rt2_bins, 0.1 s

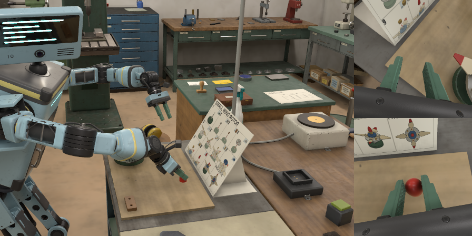R 673 -171 92, 63 27 -72, 39 -92 0, 28. L 598 247 166, 41 -48 -77, -76 -64 0, 35. Base. Camera 610 -1607 933, 2 92 -38, 100 -1 3

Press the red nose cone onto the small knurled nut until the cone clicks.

0 114 144 136 128 127 139 254 128 128 128 128 128 128 174 128 128 128
